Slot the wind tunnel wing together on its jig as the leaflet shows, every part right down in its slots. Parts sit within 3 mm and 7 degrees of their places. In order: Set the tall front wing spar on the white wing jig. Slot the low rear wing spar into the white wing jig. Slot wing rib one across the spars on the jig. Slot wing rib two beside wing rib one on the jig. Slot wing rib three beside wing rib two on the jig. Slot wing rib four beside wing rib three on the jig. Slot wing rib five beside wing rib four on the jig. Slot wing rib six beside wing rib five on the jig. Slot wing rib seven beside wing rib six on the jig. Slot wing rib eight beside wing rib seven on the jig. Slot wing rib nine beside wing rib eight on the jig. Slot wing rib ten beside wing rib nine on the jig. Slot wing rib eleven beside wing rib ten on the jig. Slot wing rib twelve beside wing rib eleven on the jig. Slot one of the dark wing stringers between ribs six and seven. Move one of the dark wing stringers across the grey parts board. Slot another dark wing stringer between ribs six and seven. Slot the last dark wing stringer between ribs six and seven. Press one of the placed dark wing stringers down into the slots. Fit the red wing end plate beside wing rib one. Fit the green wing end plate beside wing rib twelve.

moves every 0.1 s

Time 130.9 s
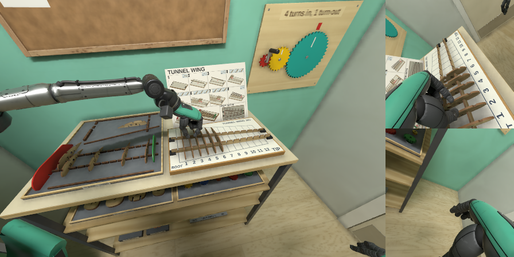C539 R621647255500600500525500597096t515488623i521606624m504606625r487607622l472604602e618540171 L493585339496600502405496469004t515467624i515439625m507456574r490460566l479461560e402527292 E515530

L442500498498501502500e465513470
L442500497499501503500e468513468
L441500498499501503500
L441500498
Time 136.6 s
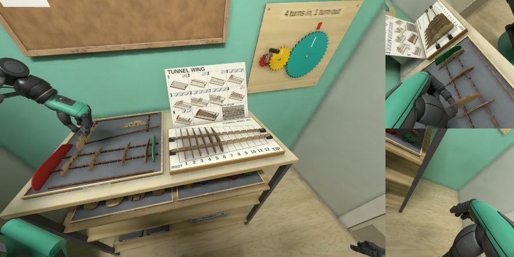C539 R621647255500600500525500597096t515488623i521606624m504606625r487607622l472604602e617539171 L401577336483598494405482476000t516461624i517446625m506455564r490458557l478459552e377542256 E515530

L559501506499500499500
L558500506499500499500
L558500506499500499500
L558500506499500499500
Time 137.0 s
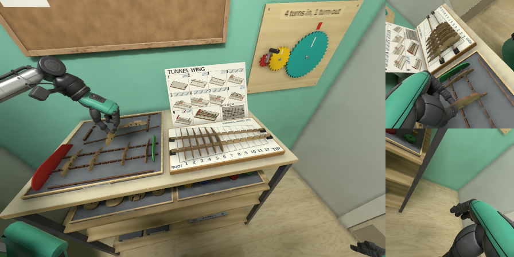C539 R621647255500600500525500597096t515488623i521606624m504606625r487607622l472604602e617539171 L425577338483598493405482476000t516461624i517446625m506455564r490458557l478459552e379539263 E515530

L558500506499500499500e511488524
Re500499501 L558500505499500499500e514486526
L558500505499500499500e516486528
L557501506499500499500e519488529
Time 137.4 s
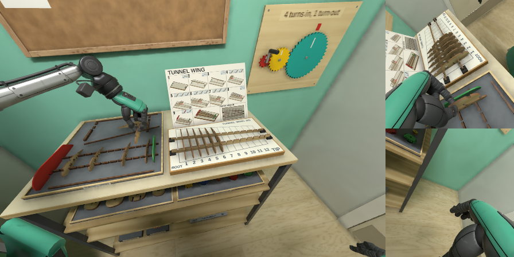C539 R621647255500600500525500597096t515488623i521606624m504606625r487607622l472604602e618539172 L449578341484598491404482477000t516461624i517446625m506455564r490458557l478459552e385534274 E515530

L558500506e523487529
L557500506499500499500e526486529
L557500506e529487530
L557500506e532488529
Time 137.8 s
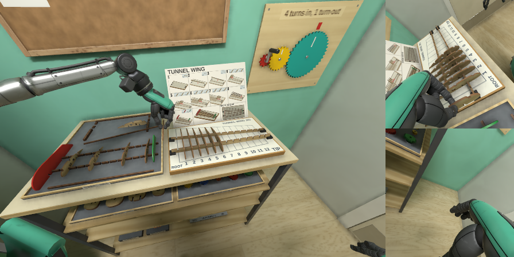C539 R621647255500600500525500597096t515488623i521606624m504606625r487607622l472604602e618539171 L472577344484598489404482478000t516461624i517446625m506455564r490458557l478459552e395528287 E515530

L558500506500499498500e535489528
L558500506499499498500e537490526
L557500506
L558499506500500499500
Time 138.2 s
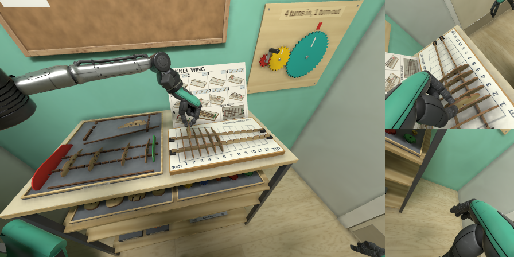C539 R621647255500600500525500597096t515488623i521606624m504606625r487607622l472604602e618539171 L496577346485598487404483477000t516461624i517446625m506455564r490458557l478459552e411524298 E515530

L558500506500500499500
L558500506499500499500e548496517
L557500506e551496514
L555502506e551500511
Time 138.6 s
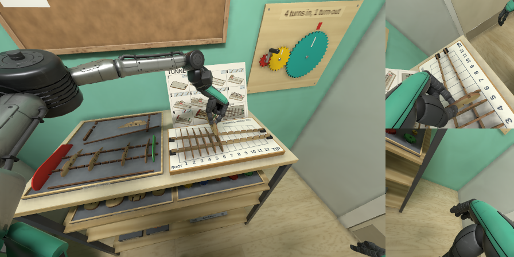C539 R621647255500600500525500597096t515488623i521606624m504606625r487607622l472604602e618539171 L520578349486598486404483478000t516461624i517446625m506455564r490458557l478459552e431523306 E515530

L544516505500500499500e541508508
L530529504
L513532503
L503526502
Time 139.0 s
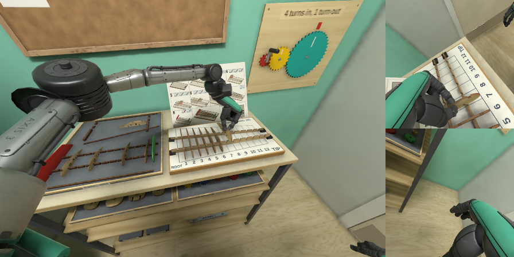C539 R621647255500600500525500597096t515488623i521606624m504606625r487607622l472604602e617539171 L531588350486598485404483478000t516461624i517446625m506455564r490457557l478459552e444527309 E515530

L499515501
hold
hold
hold
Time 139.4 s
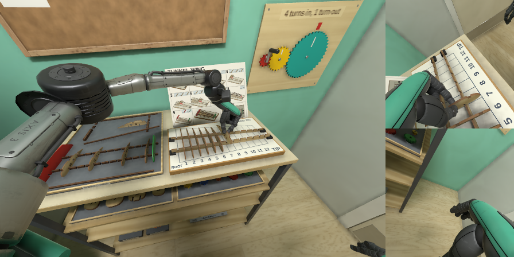C539 R621647255500600500525500597096t515488623i521606624m504606625r487607622l472604602e617539171 L531591350486598486404483478000t516461624i517446625m506455564r490457557l478459552e444529309 E515530

L499500501500500499500
L498500500501499496500
L498501500502499494500
L498501499502499494500
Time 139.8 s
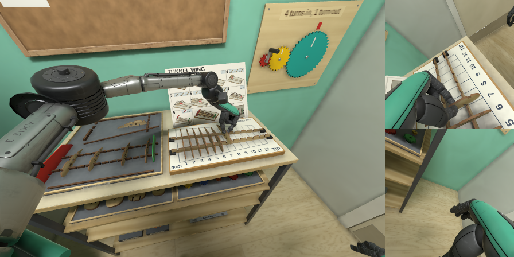C539 R621647255500600500525500597096t515488623i521606624m504606625r487607622l472604602e618539171 L530591350492599487403489476000t516461624i517446625m506455564r490457557l478459552e441530309 E515530

L498501500501500494500
L498501500501499493500
L498503500501499495500
L498504499
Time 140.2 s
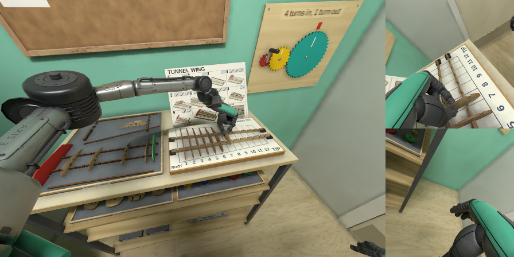C539 R621647255500600500525500597096t515488623i521606624m504606625r487607622l472604602e618539171 L530592350500599489403497475000t516461624i517446625m506455564r490457557l478459552e436532309 E515530

L500505499501500499500
L501505499503500500500
L500505498504500501500
L500504497505501501500
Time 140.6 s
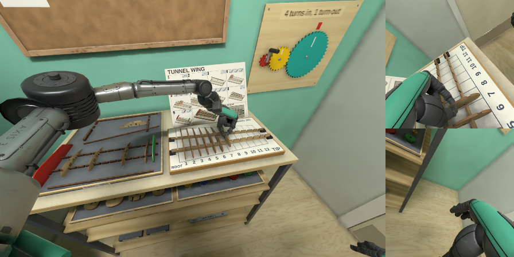C539 R621647255500600500525500597096t515488623i521606624m504606625r487607622l472604602e617539171 L530594350499600493403497475000t516461624i517446625m506455564r490457557l478459552e435532309 E515530

L500504498506500501500e497492498
L500504498506500501500e499493499
L500504498e499495499
L500505499502500500500
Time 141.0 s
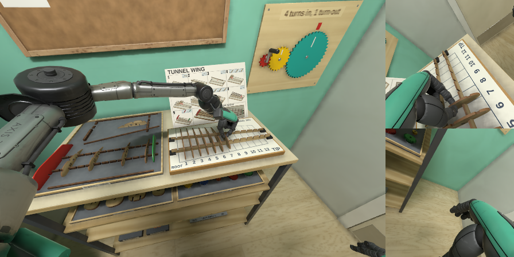C539 R621647255500600500525500597096t515488623i521606624m504606625r487607622l472604602e618539171 L530596350498600499403498475000t516461624i517446625m506455564r490457557l478459552e435530308 E515530

L500505499
L500505500
L500504500
hold
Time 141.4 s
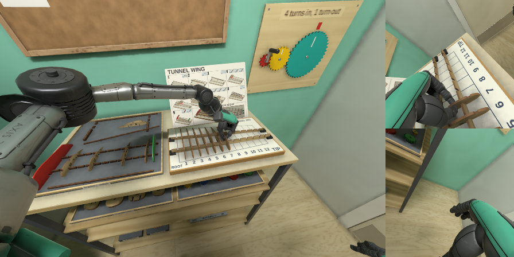C539 R621647255500600500525500597096t515488623i521606624m504606625r487607622l472604602e618539171 L530598350498600500403498475000t516461624i517446624m506455564r490457557l478459552e435530308 E515530

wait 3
Lt500498499i500502499
Lt500499500i500500501
Lt500501500i500499500
Lt500502500i500498500
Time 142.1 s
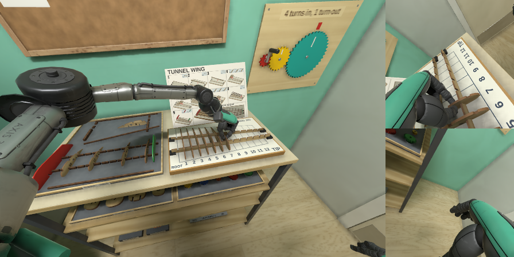C539 R621647255500600500525500597096t515488623i521606624m504606625r487607622l472604602e618539171 L530598349498600500403498475000t515462624i516445625m506455564r490457557l478459552e435530308 E515530

Lt500502500i500498499
hold
Lt500502500m500500502r500501501l500500501
Lt500502501i499498501m500501505r500502503
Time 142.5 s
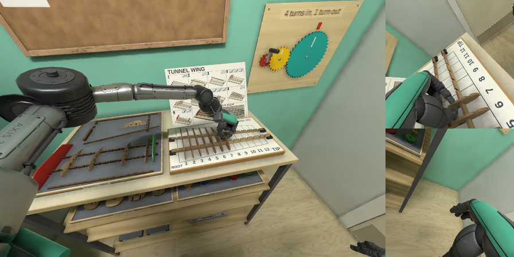C539 R621647255500600500525500597096t515488623i521606624m504606625r487607622l472604602e618539171 L530598349498600500403498475000t515464624i516443624m506455565r490458558l478459552e435531308 E515530

Lt500503501i499497501m500500504r500503504l500502506
Lm500501506r500501506
Lm500501505l500500503
Li500499500r500499503l501500502
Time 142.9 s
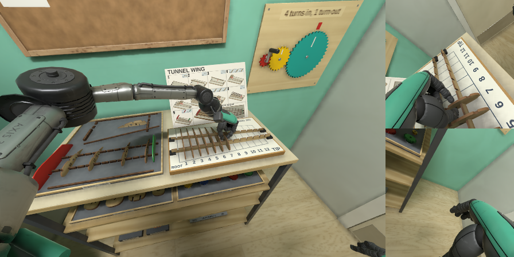C539 R621647255500600500525500597096t515488623i521606624m504606625r487607622l472604602e618539171 L530598349498600500403498475003t515466625i516440625m506457572r490460564l478460557e435531308 E515530

L500494500m500500502r500500502
L500483500m500500502r500500502l501501502
L493473502500497500500
L482468506501493500500l500500501
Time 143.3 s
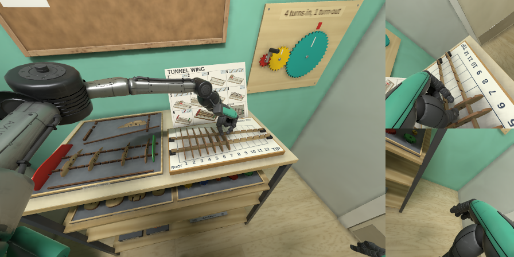C539 R621647255500600500525500597096t515488623i521606624m504606625r487607622l472604602e617539171 L528590350498600500404498473003t515466625i516439625m506457574r490460566l479461559e433528308 E515530

L469474511501488500500e474482490
L458487515501484499500e469484488
L452497517501481499500e465491486
L451500518501480499500e466495485
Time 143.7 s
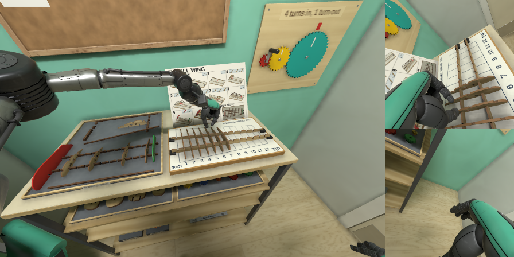C539 R621647255500600500525500597096t515488623i521606624m504606625r487607622l472604602e618539171 L511585356499600502413500451003t515466625i516439625m506457574r490460566l479461560e421522303 E515530

L451500517501480499500e470496485
L451499517501481499500
L451499517501481500500
L451499518502480500500
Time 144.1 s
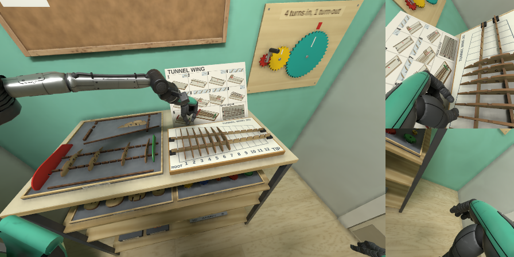C539 R621647255500600500525500597096t515488623i521606624m504606625r487607622l472604602e618539171 L491585363500600503430502429003t515466625i516439625m506457574r490460566l479461560e408522296 E515530

L452500518502480500500
L451500518501480499500e480502485
L452499517501481499500e481506486
L452499517502481500500e481510486
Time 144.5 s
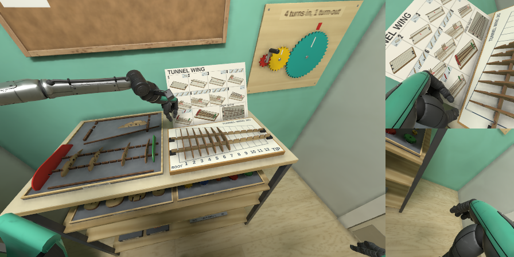C539 R621647255500600500525500597096t515488623i521606624m504606625r487607622l472604602e618539171 L471585370501600505453505412003t515466625i516439625m506457574r490460566l479461560e399524290 E515530

L451500517501480500500
L451500518501480499500
L452500518502481499500
L452500518502481500500
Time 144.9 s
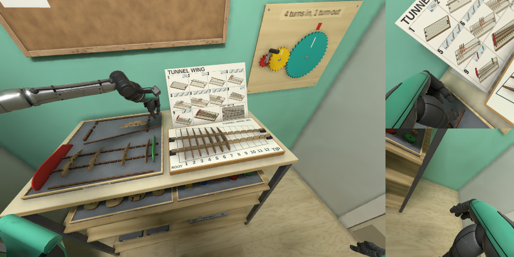C539 R621647255500600500525500597096t515488623i521606624m504606625r487607622l472604602e618539171 L451586377500600507479507402003t515466625i516439625m506457574r490460566l479461560e393528284 E515530

L452499517501480500500
L451499517501480500500
L452499518502480499500e498499496
L451500518502480499500
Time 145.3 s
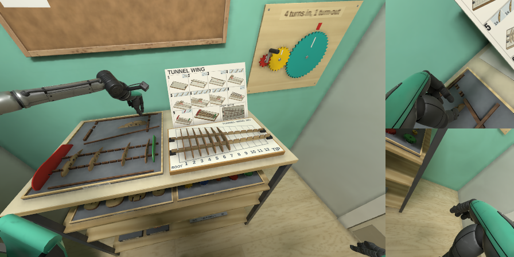C539 R621647255500600500525500597096t515488623i521606624m504606625r487607622l472604602e618539171 L431585384499600509508509401004t515466625i516439625m506457574r490460566l479461560e391530282 E515530

L457506516502483500500
L465520512501486500500e501510503
L478528508501491500500e502512504
L490528504
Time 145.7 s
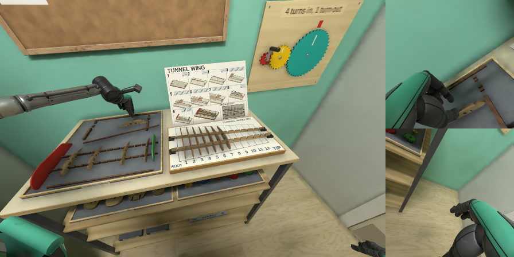C540 R621646254500600500525500597096t515488623i521606624m504606625r487607622l472604602e617538171 L418593388498600509525510404004t515466625i516439625m506457574r490460566l479461560e391531282 E515530

L498518501
hold
hold
hold
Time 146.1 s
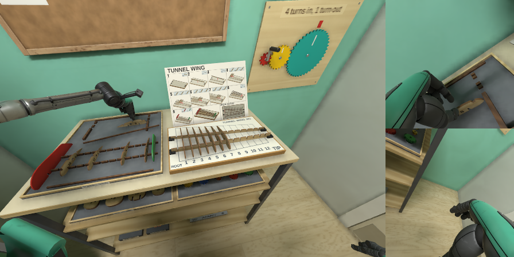C540 R621646255500600500525500597096t515488623i521606624m504606625r487607622l472604602e617538171 L417596388498599510525510404004t515466625i516439625m506457574r490460566l479461560e391533283 E515530

hold
L499505501500499500500
L498510501
L498513500500499501500
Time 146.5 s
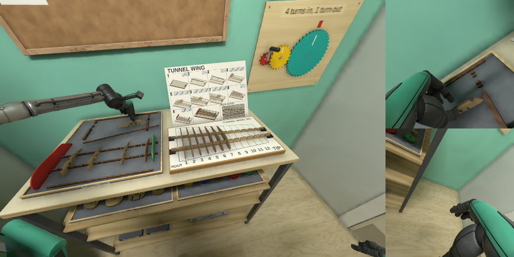C540 R621646255500600500525500597096t515488623i521606624m504606625r487607622l472604602e617538171 L417599388498599510526510404004t515466625i516439625m506457574r490460566l479461560e391533283 E515530

L499512500
L500510500
L500507500
L501504500
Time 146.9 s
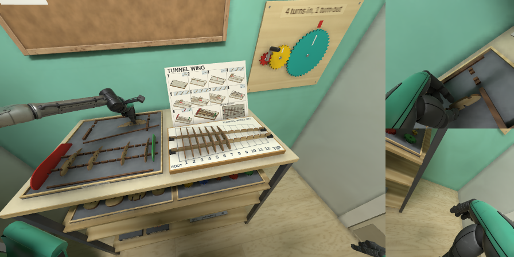C540 R621646255500600500525500597096t515488623i521606624m504606625r487607622l472604602e617538171 L417602388497599510526510404004t515466625i516439625m506457574r490460566l479461560e392534284 E515530

hold
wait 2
Lt500494500i500504500
hold
Lt500494500i500505500
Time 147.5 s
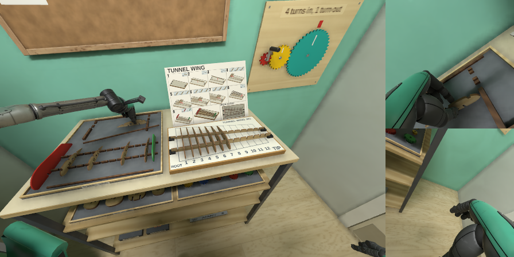C540 R621646255500600500525500597096t515488623i521606624m504606625r487607622l472604602e617538171 L417603388497599510526510404000t515464625i516441625m506457574r490460566l479461560e392534284 E515530

Lt500494499i501505500
Li501505500
Li500503499
Lt501492497i501507497m500500498r500500498l500500498
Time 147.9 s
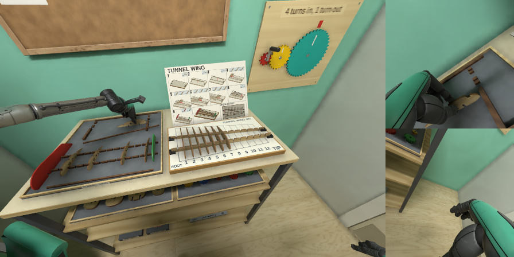C540 R621646255500600500525500597096t515488623i521606624m504606625r487607622l472604602e617538171 L417603388497599510526510404000t515460625i516444626m506457574r490460566l479461560e392534284 E515530

Lm500500497r500500497
Lt501491497i502508497m500500497l501500497
Lm500500497r500500497
Lm500500497r500500497l501499498
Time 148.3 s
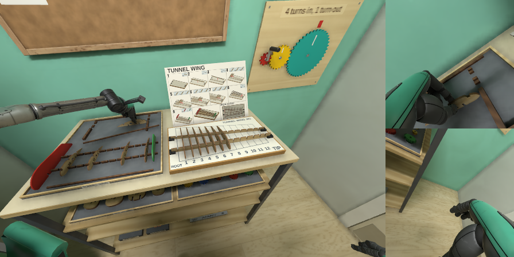C540 R621646255500600500525500597096t515488623i521606624m504606625r487607622l472604602e617538171 L417603388497599510526510404000t515459624i517444625m506457571r491460563l479461557e392534284 E515530

Lm500500497l500500498
Li500508498m500500497r500500497l500500498
L500493499
L500483499m500500497r499499498l500499498
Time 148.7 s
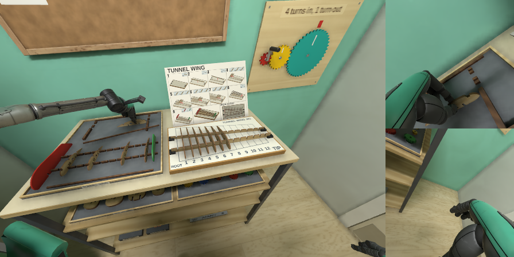C540 R621646254500600500525500597096t515488623i521606624m504606625r487607622l472604602e617538171 L417602388497599510526510404000t515459624i516444626m506457568r491460560l479461554e392534284 E515530

L500469500
L499456500e497489494
L505451498499502500500t501492498m500499498r500499499l500499499e498487495
L516453494499506499500e499489496
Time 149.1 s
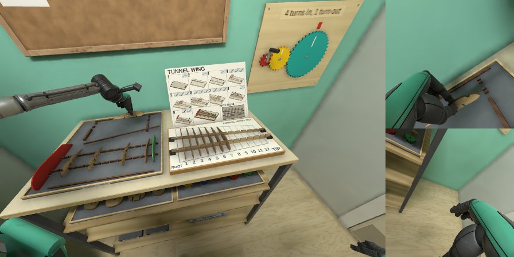C539 R621647255500600500525500597096t515488623i521606624m504606625r487607622l472604602e618539171 L418587389497599510525510404000t515459624i516445626m506456565r490459558l478459553e391532282 E515530

L530468490499511499500e499493497
L542484486499516499500e499496497
L550495484499519499500e501498501
L553500483499519498500e503499503
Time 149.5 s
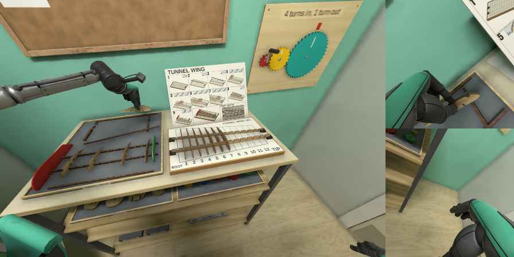C539 R621647255500600500525500597096t515488623i521606624m504606625r487607622l472604602e618539171 L433579383500600509505509401000t515459625i516445626m506456564r490458558l478459552e390530282 E515530

L553500483499519498500e505496505
L552500483499520498500
L552500483500520498500
L553501483499520498500
